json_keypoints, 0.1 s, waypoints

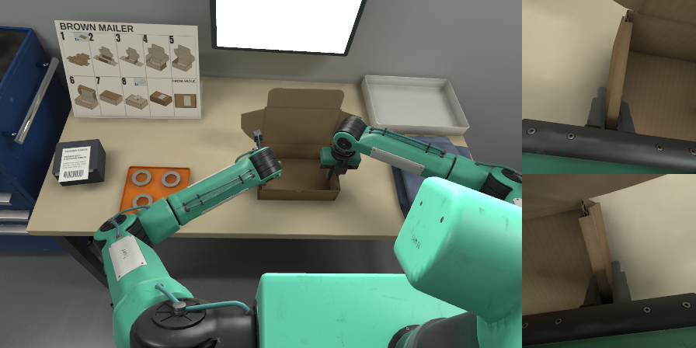R 618 -115 831, 0 -2 -100, 0 -100 2, 9. L 626 115 824, 46 -1 -89, 0 -100 0, 9. Base. Camera 36 192 1733, 54 -8 -84, -2 -100 8
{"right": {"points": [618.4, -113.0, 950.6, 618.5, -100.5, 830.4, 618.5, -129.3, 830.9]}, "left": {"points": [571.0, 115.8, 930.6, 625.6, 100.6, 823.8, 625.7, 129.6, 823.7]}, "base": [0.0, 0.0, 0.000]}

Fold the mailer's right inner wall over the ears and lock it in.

{"right": {"points": [590.8, -113.7, 945.1, 624.1, -100.8, 829.7, 623.9, -129.2, 830.0]}, "left": {"points": [569.6, 114.5, 929.8, 625.2, 104.6, 823.4, 625.2, 124.6, 823.4]}, "base": [0.0, -0.7, 0.000]}
